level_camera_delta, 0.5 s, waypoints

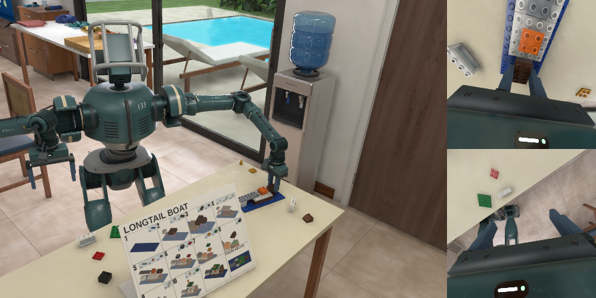R -512 699 1065, 1 100 0, -89 1 -46, 110. L 274 919 1440, 1 100 1, -55 0 83, 30. Base. Camera 967, 3 46 89, 100 -6 0

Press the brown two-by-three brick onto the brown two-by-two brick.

R500500500 L499508499500500500481
